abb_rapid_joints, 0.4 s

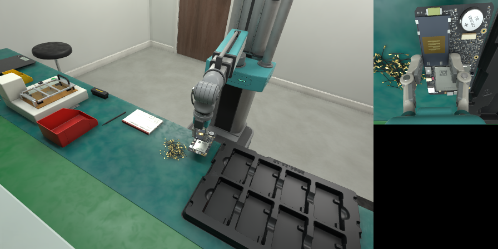R joints -10 47 51 0 -90 3, 618 102 805, -1 0 -100, -12 99 0, 32. Torso joints 500. Camera 1171 315 1348, -69 -34 -64, -50 86 8
MoveAbsJ [-10.1,47.4,50.8,0.2,-90.4,3.2], vmax, fine, tool0;
g_MoveTo 31.5;
Set_torso [500.1];

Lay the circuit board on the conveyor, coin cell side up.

MoveAbsJ [-9.7,50.7,54.1,0.2,-90.4,2.8], vmax, fine, tool0;
g_MoveTo 27.9;
